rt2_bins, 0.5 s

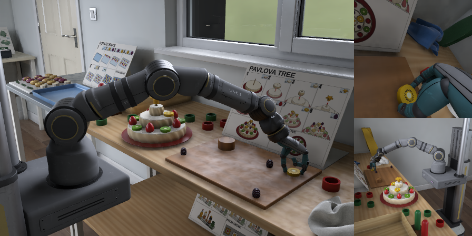R 590 -353 25, 0 0 -100, 51 -86 0, 21, tips 13 16 104, 12 63 105, 6 36 62. Base. Camera -300 -832 515, 63 71 -32, 75 -67 -1

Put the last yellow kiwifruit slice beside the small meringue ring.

0 128 129 130 128 128 127 244 128 130 128 128 126 128 128 128 124 128 128 128
